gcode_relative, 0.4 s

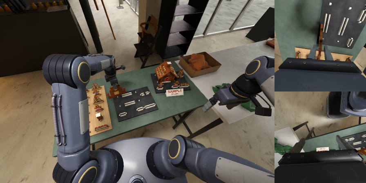R 215 -394 1119, 0 0 -100, 0 100 0, 110. L 546 100 944, 0 0 -100, -96 -29 0, 26. Base. Camera 45 -10 1537, 59 -7 -81, -12 -99 0

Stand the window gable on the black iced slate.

T2 G91 G1 X-0.1 Y0.5 Z-1.0 A0.0 B0.0 C0.0 S0.0
